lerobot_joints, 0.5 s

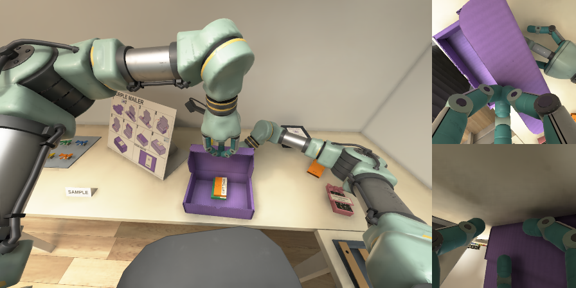R joints 71 41 -78 86 -80 78 15, 503 -85 36, -18 74 -65, -97 -3 23, 49, tips 0 -32 147, 28 16 146, -28 17 146. L joints 112 6 -82 105 -115 115 49, 401 -61 239, 19 -4 -98, 96 -21 20, 0, tips 0 4 146, 5 -5 147, -7 -6 148. Torso joints 270. Base. Head -7 40. Camera 109 -11 515, 76 -9 -65, -12 -99 0
{"right_j1.pos": 71.4, "right_j2.pos": 40.8, "right_j3.pos": -78.4, "right_j4.pos": 86.4, "right_j5.pos": -80.0, "right_j6.pos": 77.5, "right_j7.pos": 15.3, "right_grip.pos": 34, "right_thumb_x.pos": 0.0, "right_thumb_y.pos": -32.3, "right_thumb_z.pos": 146.7, "right_index_x.pos": 27.5, "right_index_y.pos": 16.2, "right_index_z.pos": 146.1, "right_middle_x.pos": -28.2, "right_middle_y.pos": 16.6, "right_middle_z.pos": 146.3, "left_j1.pos": 112.5, "left_j2.pos": 6.2, "left_j3.pos": -81.6, "left_j4.pos": 104.6, "left_j5.pos": -115.3, "left_j6.pos": 115.0, "left_j7.pos": 49.4, "left_grip.pos": 0, "left_thumb_x.pos": 0.0, "left_thumb_y.pos": 3.6, "left_thumb_z.pos": 146.1, "left_index_x.pos": 5.1, "left_index_y.pos": -4.8, "left_index_z.pos": 147.3, "left_middle_x.pos": -7.0, "left_middle_y.pos": -5.7, "left_middle_z.pos": 147.5, "t1.pos": 270.3, "forward.pos": 0.0, "left.pos": 0.0, "turn_left.pos": 0.0, "pan.pos": -7.0, "tilt.pos": 40.1}

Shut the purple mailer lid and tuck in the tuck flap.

{"right_j1.pos": 71.0, "right_j2.pos": 41.8, "right_j3.pos": -78.1, "right_j4.pos": 89.0, "right_j5.pos": -80.5, "right_j6.pos": 75.7, "right_j7.pos": 17.5, "right_grip.pos": 35, "right_thumb_x.pos": 0.0, "right_thumb_y.pos": -32.3, "right_thumb_z.pos": 146.7, "right_index_x.pos": 27.8, "right_index_y.pos": 16.5, "right_index_z.pos": 146.2, "right_middle_x.pos": -28.4, "right_middle_y.pos": 16.6, "right_middle_z.pos": 146.2, "left_j1.pos": 108.7, "left_j2.pos": 6.3, "left_j3.pos": -84.0, "left_j4.pos": 112.9, "left_j5.pos": -122.3, "left_j6.pos": 111.6, "left_j7.pos": 58.4, "left_grip.pos": 0, "left_thumb_x.pos": 0.0, "left_thumb_y.pos": -4.0, "left_thumb_z.pos": 141.7, "left_index_x.pos": -5.5, "left_index_y.pos": 3.9, "left_index_z.pos": 139.8, "left_middle_x.pos": 5.1, "left_middle_y.pos": 2.8, "left_middle_z.pos": 139.8, "t1.pos": 270.3, "forward.pos": 0.0, "left.pos": 0.0, "turn_left.pos": 0.0, "pan.pos": -7.0, "tilt.pos": 40.1}
